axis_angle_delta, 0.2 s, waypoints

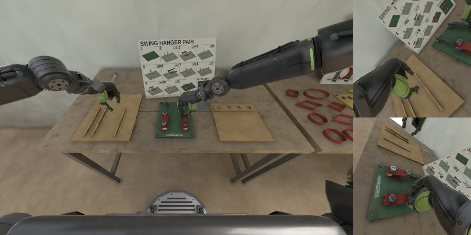R 471 -40 52, 3 3 -100, 49 87 4, 11, tips 14 34 124, 24 59 125, 6 61 126, -10 42 59, -22 40 54. L 466 267 113, 0 0 -100, -97 26 0, 22, tips 15 -21 124, 15 -72 125, 7 -44 74, -10 -40 66, -21 -39 59. Base. Head 0 50. Camera 99 1 464, 64 0 -77, 0 -100 0

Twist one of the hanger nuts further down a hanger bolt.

right position: 0.0 0.0 0.0; rotation: -0.02 0.01 -1.00 4.0; gripper: 0.0; thumb: 0.0 0.3 -0.1; index: 0.0 0.0 0.0; middle: 0.0 -0.4 -0.1; ring: 0.0 0.0 0.0; little: 0.0 0.0 0.0
left position: 0.0 0.0 0.0; gripper: 2.1; thumb: 0.0 0.0 0.0; index: 0.0 0.0 0.0; middle: 0.0 0.0 0.0; ring: 0.0 0.0 0.0; little: 0.0 0.0 0.0
base: 0.0 0.0 0.0
